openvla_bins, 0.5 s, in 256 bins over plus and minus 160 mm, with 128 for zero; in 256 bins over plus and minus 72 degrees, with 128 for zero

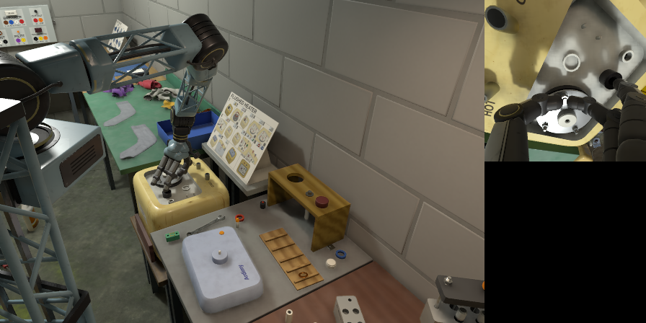R -279 65 1521, -15 88 45, -56 30 -78, 5, tips 0 -16 158, 30 95 176, 0 13 160, -30 105 172. Camera 878, 0 -85 -52

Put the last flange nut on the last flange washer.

128 128 128 128 128 128 19 128 124 129 128 134 125 128 133 130 128 132 126
